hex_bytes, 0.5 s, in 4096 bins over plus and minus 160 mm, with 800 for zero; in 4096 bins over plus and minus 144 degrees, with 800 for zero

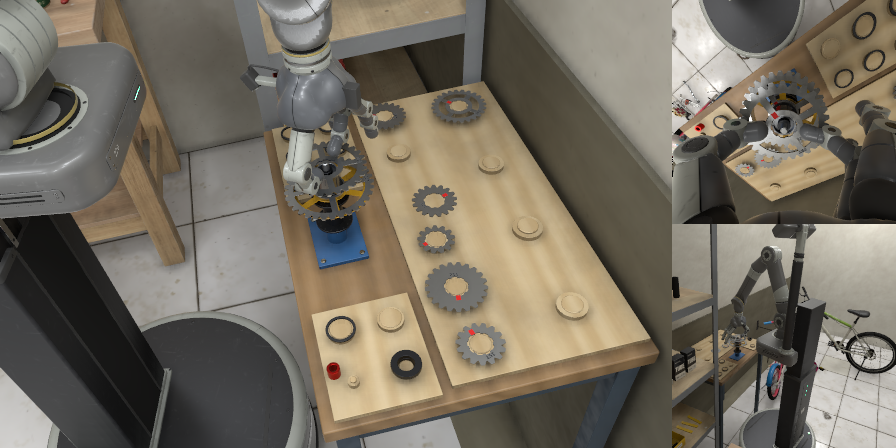R -82 609 687, 0 100 0, 42 0 91, 38, tips 0 -32 158, 30 100 173, 0 30 160, -30 100 173. Base. Camera 1567, -8 73 68, 99 11 0

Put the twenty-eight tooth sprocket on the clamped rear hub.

80180282C7F67FE807D89800800800800800800800800800800800800800800800
